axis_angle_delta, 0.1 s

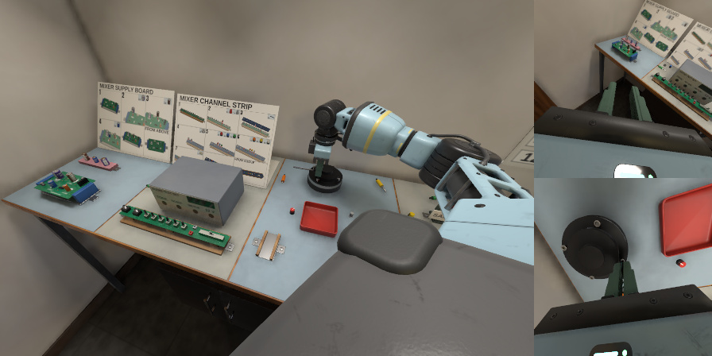R 471 -558 87, 0 0 -100, -53 85 0, 4. L 551 350 263, 85 -34 -41, -37 -93 0, 25. Base. Head -40 40. Camera 154 -55 533, 59 -49 -64, -64 -76 0

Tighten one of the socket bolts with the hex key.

right position: -0.1 0.1 0.0; rotation: 0.00 0.00 1.00 27.0; gripper: 0.0
left position: 0.0 0.0 0.0
head: 0.2 0.0
